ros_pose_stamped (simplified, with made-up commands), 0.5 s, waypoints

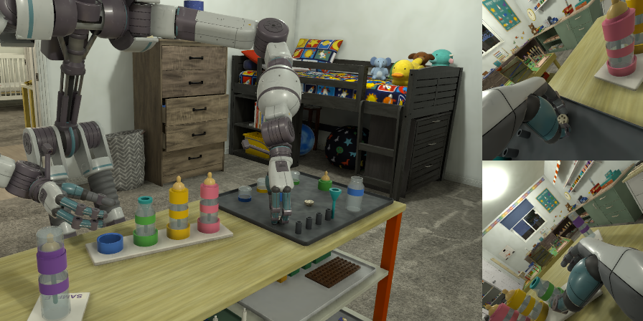R 531 -216 98, 64 73 -25, 75 -66 -1, 73, tips 21 11 153, 30 104 154, 6 104 155. L 728 214 25, 0 0 -100, -80 60 0, 20, tips 22 -36 153, 30 -77 154, 6 -77 155. Base. Camera 1442 -705 509, -66 70 -27, 72 69 4
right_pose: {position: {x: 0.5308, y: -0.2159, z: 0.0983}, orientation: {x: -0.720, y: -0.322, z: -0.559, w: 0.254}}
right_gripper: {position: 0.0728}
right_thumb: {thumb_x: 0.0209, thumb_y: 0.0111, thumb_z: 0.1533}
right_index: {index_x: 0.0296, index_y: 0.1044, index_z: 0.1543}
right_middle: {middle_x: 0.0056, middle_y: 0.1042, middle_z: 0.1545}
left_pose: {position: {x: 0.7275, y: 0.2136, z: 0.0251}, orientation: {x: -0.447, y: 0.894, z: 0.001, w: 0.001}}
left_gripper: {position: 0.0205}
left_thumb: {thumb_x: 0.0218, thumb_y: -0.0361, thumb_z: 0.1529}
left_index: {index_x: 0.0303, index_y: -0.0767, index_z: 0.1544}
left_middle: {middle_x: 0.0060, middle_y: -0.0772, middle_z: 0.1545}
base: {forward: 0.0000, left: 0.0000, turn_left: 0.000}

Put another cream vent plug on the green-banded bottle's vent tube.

right_pose: {position: {x: 0.5310, y: -0.2159, z: 0.0983}, orientation: {x: -0.720, y: -0.322, z: -0.559, w: 0.254}}
right_gripper: {position: 0.0730}
right_thumb: {thumb_x: 0.0211, thumb_y: 0.0120, thumb_z: 0.1530}
right_index: {index_x: 0.0295, index_y: 0.1049, index_z: 0.1543}
right_middle: {middle_x: 0.0056, middle_y: 0.1039, middle_z: 0.1545}
left_pose: {position: {x: 0.7249, y: 0.1724, z: 0.0896}, orientation: {x: -0.444, y: 0.896, z: 0.000, w: 0.001}}
left_gripper: {position: 0.0058}
left_thumb: {thumb_x: 0.0228, thumb_y: -0.0521, thumb_z: 0.1488}
left_index: {index_x: 0.0292, index_y: -0.0667, index_z: 0.1514}
left_middle: {middle_x: 0.0059, middle_y: -0.0701, middle_z: 0.1526}
base: {forward: 0.0000, left: -0.0001, turn_left: 0.000}
